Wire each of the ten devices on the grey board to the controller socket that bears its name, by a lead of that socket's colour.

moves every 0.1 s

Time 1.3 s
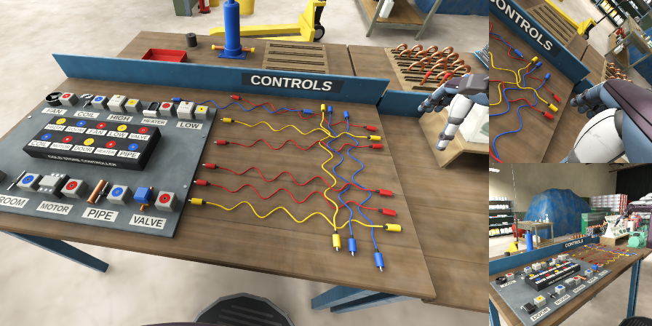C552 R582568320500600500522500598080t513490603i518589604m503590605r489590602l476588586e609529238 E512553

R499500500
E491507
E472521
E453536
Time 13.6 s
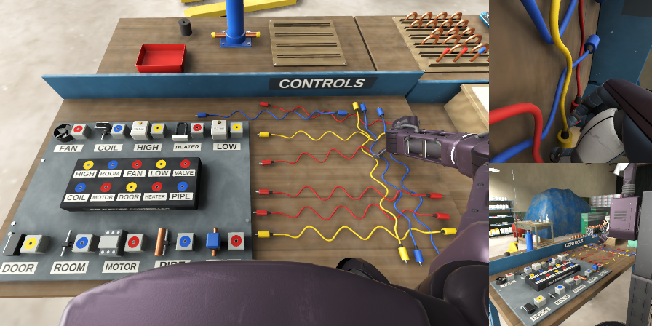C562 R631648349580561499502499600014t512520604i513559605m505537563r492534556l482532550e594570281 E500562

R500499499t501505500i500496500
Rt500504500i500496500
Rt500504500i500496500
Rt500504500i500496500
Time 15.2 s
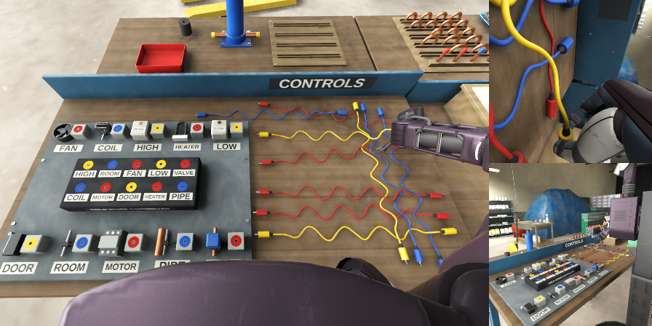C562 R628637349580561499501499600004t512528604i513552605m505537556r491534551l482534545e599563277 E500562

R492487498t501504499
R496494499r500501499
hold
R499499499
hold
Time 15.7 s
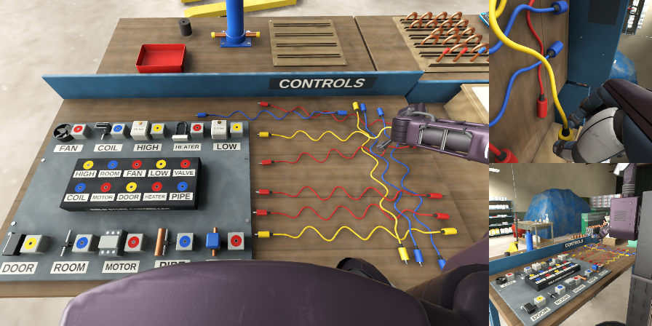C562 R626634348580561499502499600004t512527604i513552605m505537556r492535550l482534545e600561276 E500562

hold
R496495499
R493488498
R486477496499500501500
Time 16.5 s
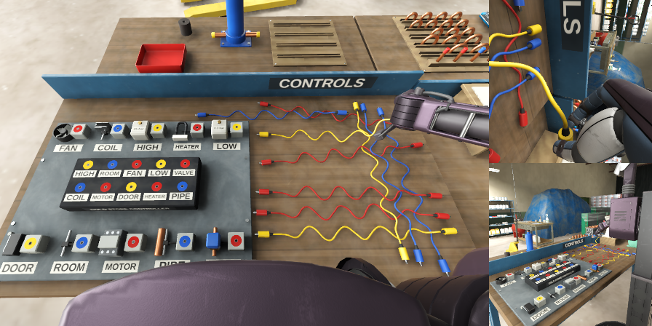C562 R609616345574567500497504600004t513528604i513552605m505537556r492535550l482534545e604551271 E500562

R437478485495495511500t501508497i501492497m500501498r500501498
R433487485494494513500t501509497i501491497l500501498
R432494484493494514500t501510497i501490497m500501498e494493512
R430498484492494515500t501511497r500500499e491493517
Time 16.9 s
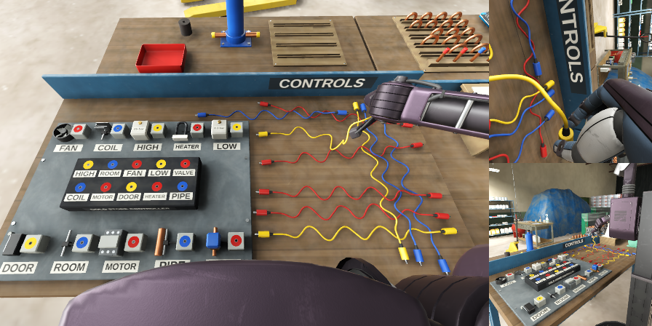C562 R582612338561579499487511599004t512528604i513551605m505538554r492536548l482535543e604548272 E500562

R429499484492493515500i502490497e488496520
R429500484492492516500e487498521
R429500483492492517500e485499522
R429499484492492518500e483499523
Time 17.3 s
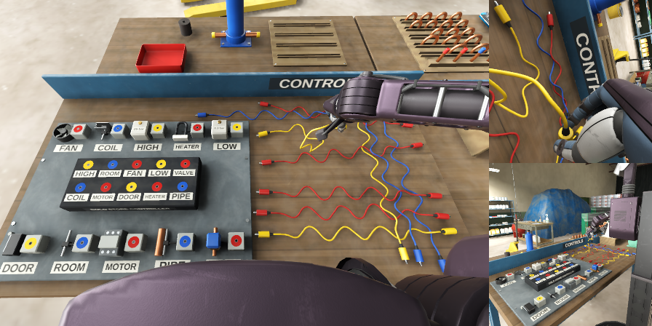C562 R553612332542591496474516595004t512528604i514551605m505538553r492536547l482535543e599547281 E500562

R429500484491492519500
R430500484491492519500
R429500484491492519500
R429500484491492519500e473509524
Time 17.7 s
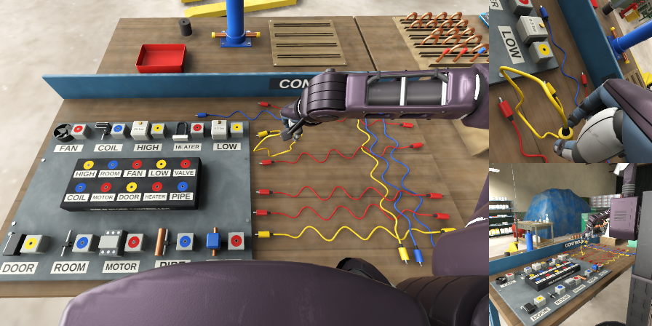C562 R523613326518598488458519589004t512528604i514551605m505538553r492536547l482535543e590549291 E500562

R430500484491492519500e472508523
R430500485491492519500
R430501485492492518500
R430501485492492518500
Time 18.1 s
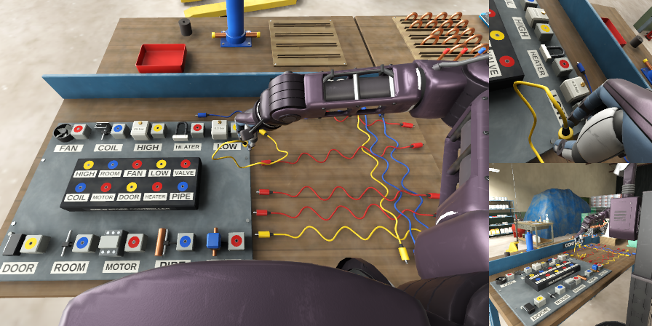C562 R494613319495597477443516581004t512528604i514551605m505538553r492536547l482535543e578553300 E500562

R429501484492492518500e461519518
R430501485492493517500
R429501484493493516500
R429502484493494515500
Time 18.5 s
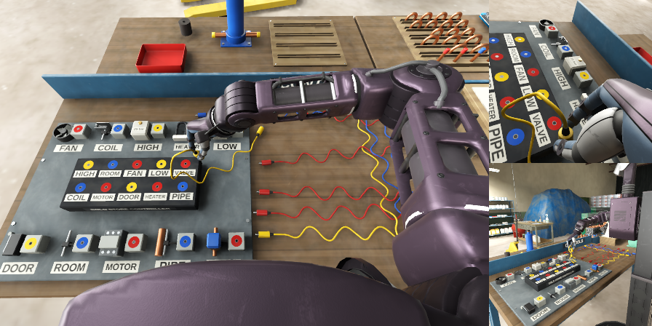C562 R465613313477591465432511573004t512528604i514551605m505538553r492536547l482535543e561561307 E500562

R430503485494494514500
R432506485495495513500e450521503
R435510486495495512500
R442517487496496510500
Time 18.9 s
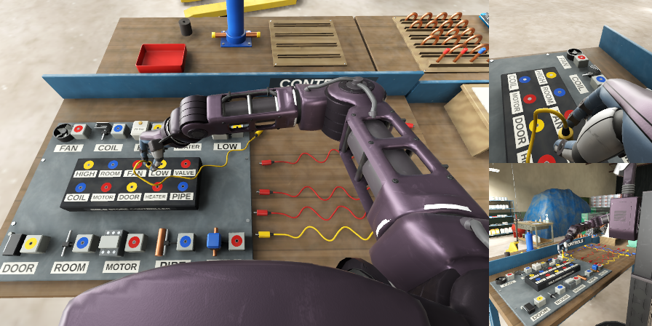C562 R438616307466583455425504566004t512528604i514551605m505538553r492536547l482535543e541570309 E500562

R448523488497497509500
R460524491498498506500t503510497i501489496
R472523494499499504500e474525486
R483518497e485523486
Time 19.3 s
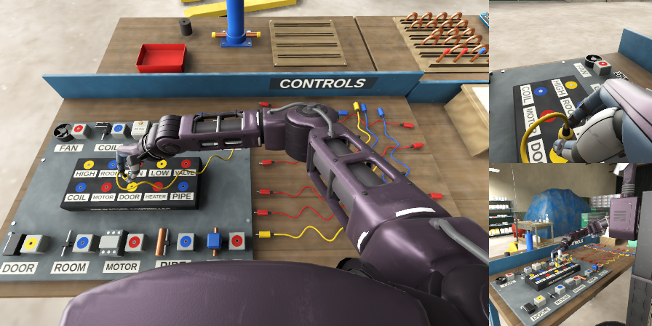C562 R424625304461579452423501564004t513528604i513551605m505538553r492536547l482535543e526580304 E500562

R490513497500501501500e491518489
R495507498t502509497i501491497e495509494
R498503499t501506498i500495498e498505497
Rt501504499i500496499m500499501r500500501l501499501
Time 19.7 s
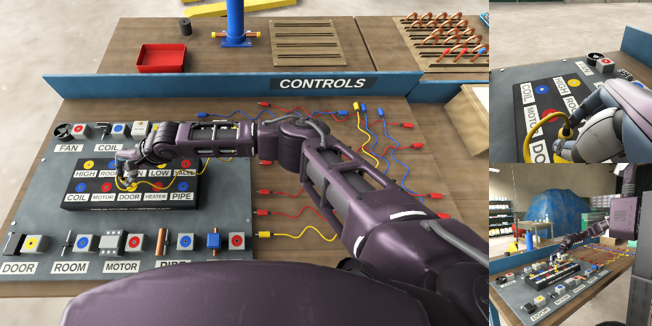C562 R421627304460578452423500564004t513528604i513552605m505538553r492536547l482535543e523585301 E500562

Rm500499502
Rr500500502l500499502
Rm500500502
hold
R500501500
hold
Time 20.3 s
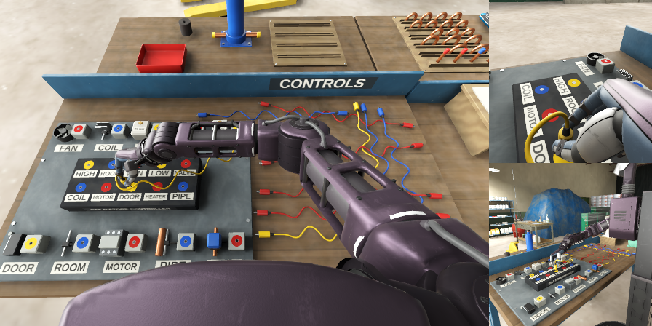C562 R421627304460578452423500564004t513527604i513552605m505537556r492536550l482534545e523585301 E500562

hold
R500500499
hold
R500500498
R501500497503500499500
R502500496506500499500t500504499r500499500l501500500
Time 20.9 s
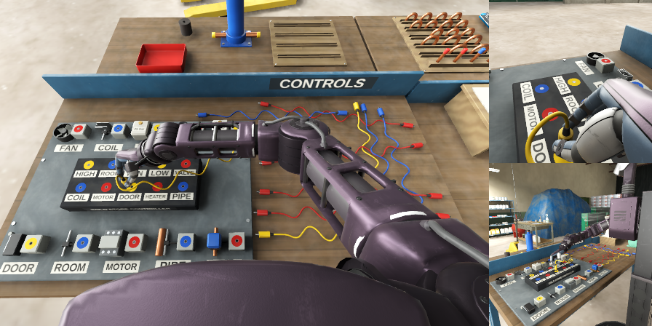C562 R422628303461579453423500564004t513527604i513552605m505537556r492536550l482534545e523585301 E500562

hold
R501502498e501506497
R500503499e500508495
R500503499e500508495
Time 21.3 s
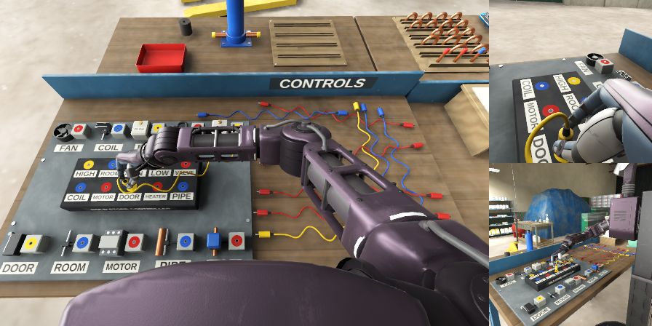C562 R422629303461581456423498564004t513527604i513552605m505537556r492535550l482534545e524587300 E500562

R500503500e500505497
R500503499
R500502500501500500500
Rt500506498i501494498
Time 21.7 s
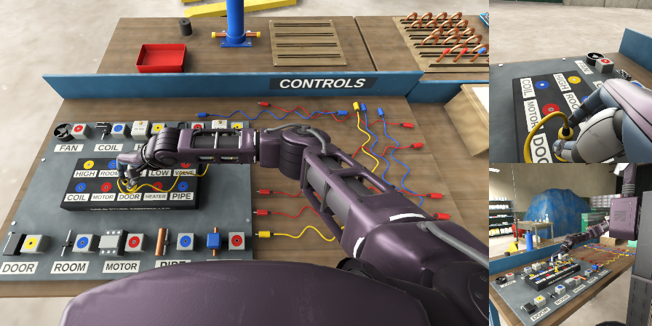C562 R422629303461581457423497564004t513527604i513552605m505537556r492535550l482534545e524589299 E500562

Rt500507498i501493498m500500499r500501499
Rt500508498i502492497l500501499
Rt500512497i502488496m500500498r500501498
R499501500499500499500t501518494i503482493
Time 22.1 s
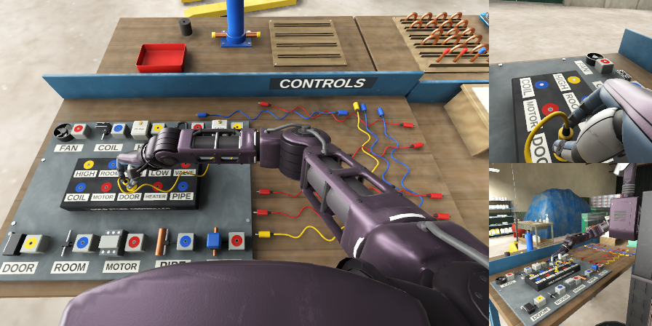C562 R422629303461581457423497564004t513528604i514551605m505537555r492536549l482535544e524589299 E500562

Rt501520492i503482492l500500499
R499503500i503481492
R500505500m500501499l500500499
R500505500501500501500r499500499
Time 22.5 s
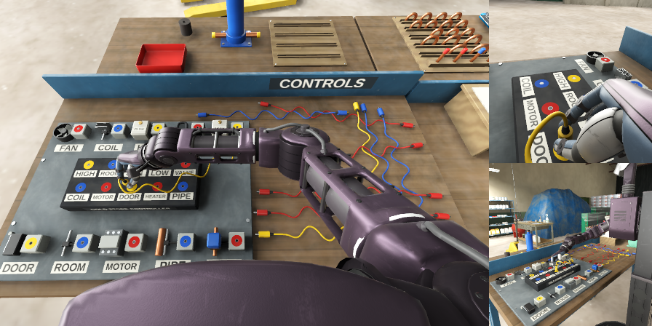C562 R422630303461581456423498564002t513529604i518550605m505537554r492536548l482535543e524588299 E500562

R500505500
R499505500
Rt503517494
hold
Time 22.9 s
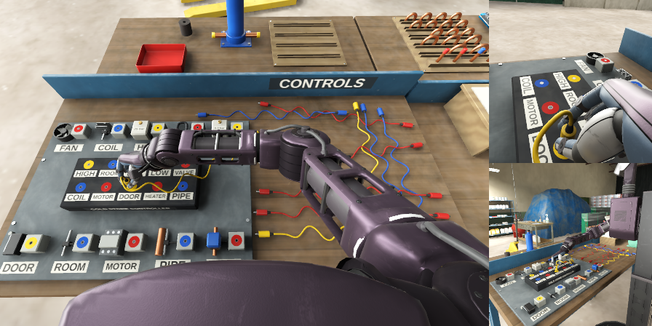C562 R422630303460581457423497564000t512530603i519549605m505538553r491536547l482535543e524589299 E500562

hold
R497503500498500497500t504518493i498482491
R496502500496500494500
R497503500496500495500
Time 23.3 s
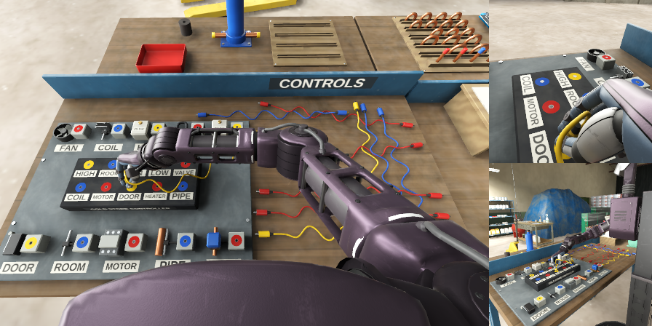C562 R422631303464581455423501564000t514535602i517542602m505538553r491536547l482535543e522588300 E500562

R498503499t501511496i499492497
R500503499500500500500t500509497i498494498
R501502499501500501500t500511495i499492496
R501502500t501513494i501489494
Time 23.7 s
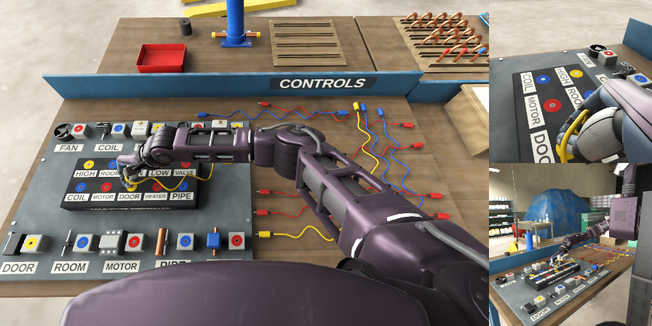C562 R422631303464581453423503564000t513536602i514543603m505538552r491536547l482535543e522588299 E500562

Rt502514494i502487494
hold
Rt502515493i501487494
hold
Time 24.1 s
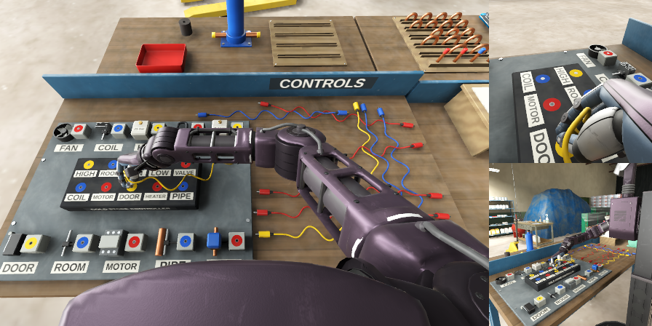C562 R422632303464581454423503564000t514536602i519542603m505538553r491536547l482535543e522588299 E500562

hold
hold
Rt501507497i499493497m500499502r500500501l500500501
Rt500494501i497505501m500499503r500499503l501498504
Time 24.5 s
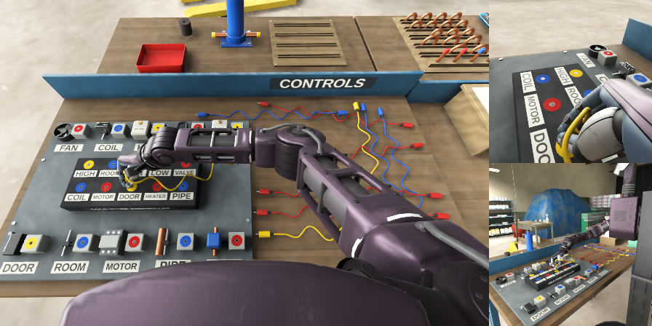C562 R422631303464581454423503564000t513536602i517543603m505538553r491536547l481535543e522588299 E500562

Rt499484502i496515502m500499508r501498507
Rt499485502i496517502m500499506r500499504l501498505
Rt499488501i496516501m500500505
Ri498507500m500500503r500500502l500500503
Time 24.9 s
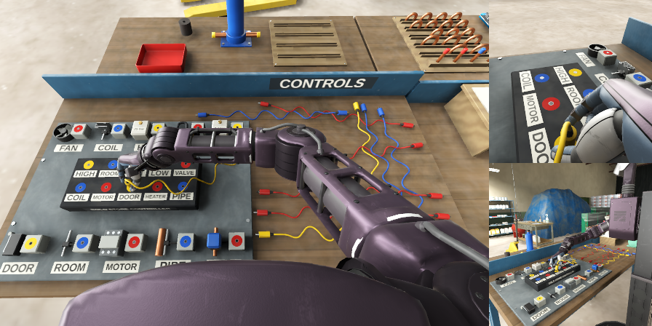C562 R422632303464581454423503564015t512521604i512561605m506537560r491534552l482533549e522588299 E500562

Rt500498500i499501500
R500499500i501498500
R503494505m500500501r500500502
R507488510
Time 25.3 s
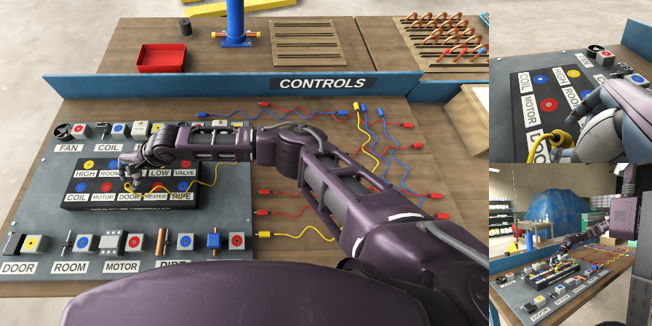C562 R423630304464581454423503564016t512519604i513560605m506537562r492534555l482533550e523588300 E500562

R510481512i500499500
R510477512
R508477510
R505479507
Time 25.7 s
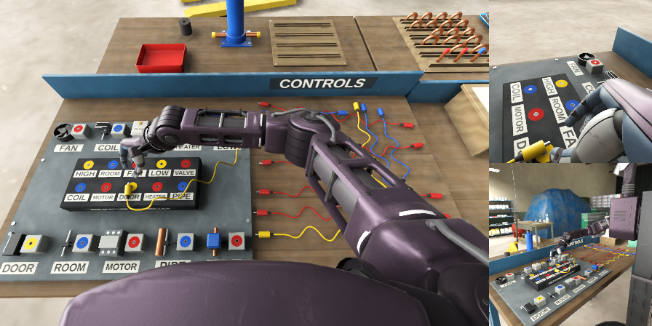C562 R427621309464581454423503564016t512519604i513559605m506537562r492534556l482533550e526583303 E500562

R503487504
hold
hold
hold
B499503500
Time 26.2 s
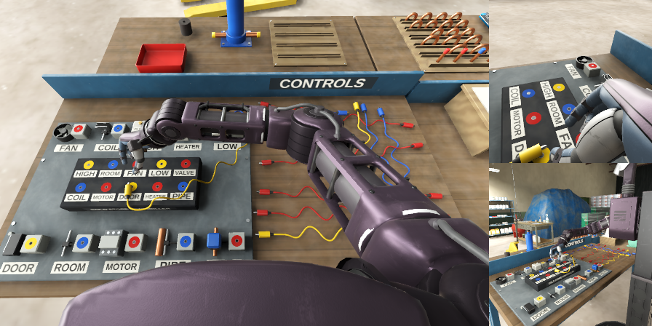C562 R427619310464581454423503564016t512519604i513559605m506537562r492534556l482533550e528581304 E500562

B497510500
B493521500
B489533500
B485543500
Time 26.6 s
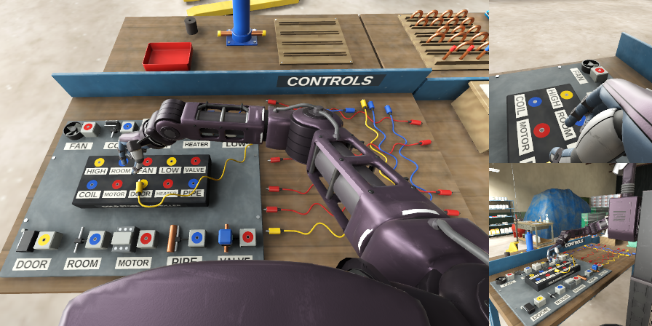C562 R426619309464581454423502564016t512519604i513559605m506537562r492534556l482533550e528581304 E500562

B482551500
B480557500
B479563500
B478565500
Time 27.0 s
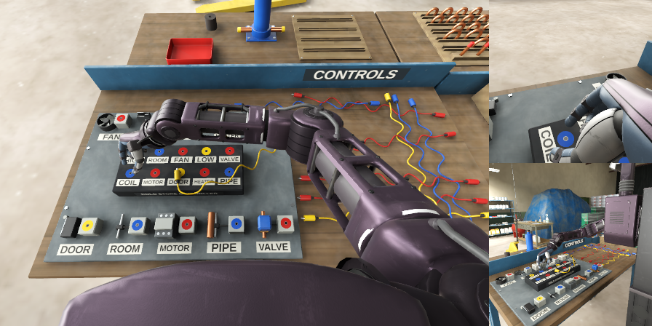C562 R427619310464581454423503564016t512519604i513559605m506537562r492534556l482533550e530581305 E500562

B478565500
B478562499
B480559499
B482552500
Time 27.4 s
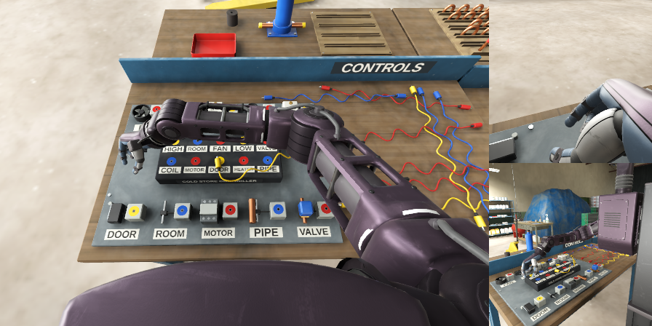C562 R427619310464581454423503564016t512519604i513559605m506537562r492534556l482533550e531581305 E500562

B485545500
B488535500
B492525500
B495513500
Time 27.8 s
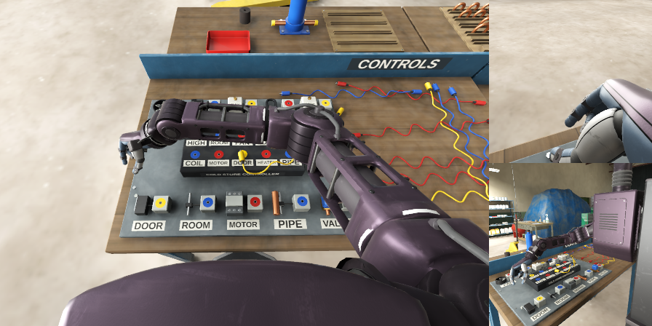C562 R428619310464581454423503564016t512519604i513559605m506537562r492534556l482533550e529581305 E500562

hold
hold
hold
R499500499
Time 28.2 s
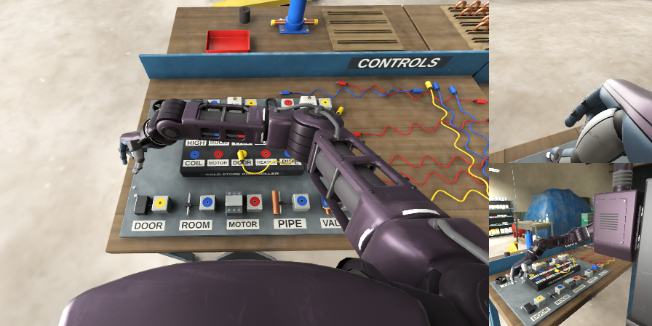C562 R427619310464581454423503564016t512519604i513559605m506537562r492534556l482533550e527581304 E500562

hold
hold
hold
hold
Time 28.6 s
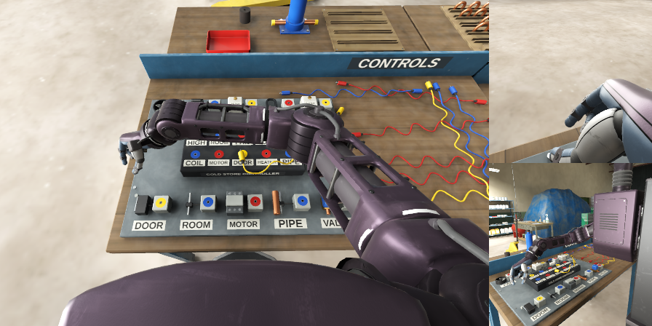C562 R427619310464581454423503564016t512519604i513559605m506537562r492534556l482533550e527581304 E500562

R510499501
R520498502502499500500
R530497503510497498500
R535497503519494496500
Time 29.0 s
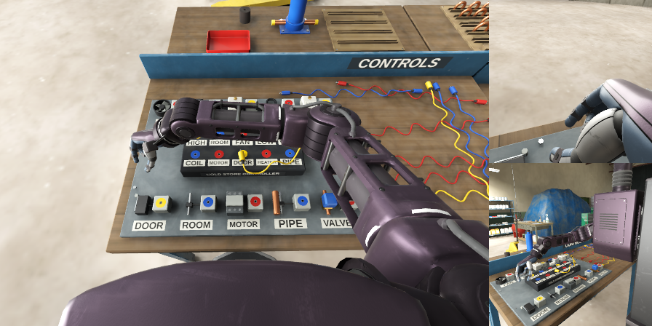C562 R436619311467586460421498562016t512519604i513559605m506537562r492534556l482533550e535581305 E500562

R537497503526491494500
R537498502529490493500
R534498501531488492500
R533499500531487492500
